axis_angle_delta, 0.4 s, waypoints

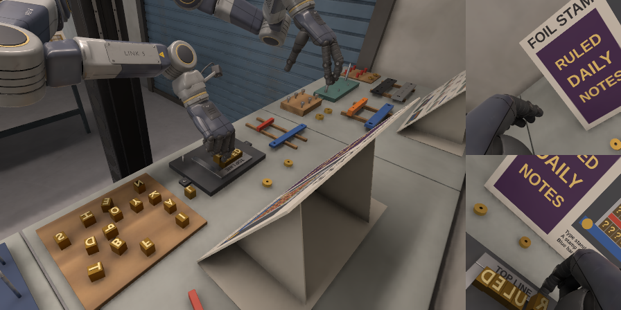R 459 -42 913, 0 0 -100, 100 4 0, 8, tips 15 32 124, 16 64 125, 7 45 63, -10 42 56, -22 41 51. L 543 188 1089, 0 0 -100, -100 0 0, 96, tips 15 12 123, 21 -106 124, 4 -106 125, -13 -107 122, -28 -104 102. Base. Camera 826 -433 1305, -51 63 -59, 75 66 5

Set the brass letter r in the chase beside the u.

right position: 0.0 0.1 -1.4; rotation: 0.90 0.43 -0.10 0.5; gripper: 0.0; thumb: 0.1 1.1 -0.3; index: 0.2 -1.1 -0.4; middle: 0.0 0.0 0.0; ring: 0.0 0.0 0.0; little: 0.1 0.0 0.0
left position: 0.0 0.0 0.0
base: 0.0 0.0 0.0
